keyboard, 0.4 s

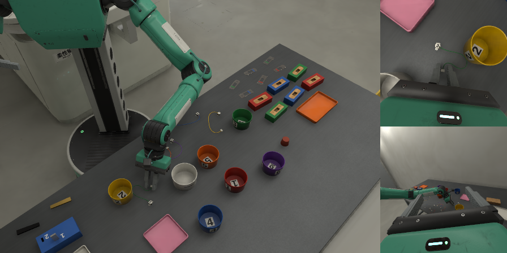R -533 596 685, 98 7 -18, -18 -1 -98, 110. L -152 995 573, -15 89 -43, -94 1 35, 17. Camera 1010, -1 76 65, 100 1 0

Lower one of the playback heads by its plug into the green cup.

L> r1 x17
